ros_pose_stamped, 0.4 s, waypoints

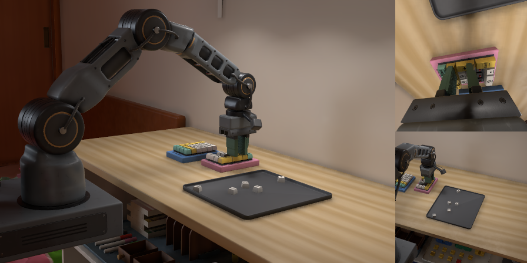R 602 26 49, 0 0 -100, -100 -1 0, 24. Base. Camera -307 -1103 407, 55 81 -21, 83 -56 2
pose: {position: {x: 0.6019, y: 0.0258, z: 0.0486}, orientation: {x: -0.711, y: 0.703, z: -0.002, w: 0.001}}
gripper: {position: 0.0236}
base: {forward: 0.0000, left: 0.0000, turn_left: 0.000}

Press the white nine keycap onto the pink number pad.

pose: {position: {x: 0.6014, y: 0.0342, z: 0.0509}, orientation: {x: -0.712, y: 0.703, z: 0.001, w: 0.001}}
gripper: {position: 0.0013}
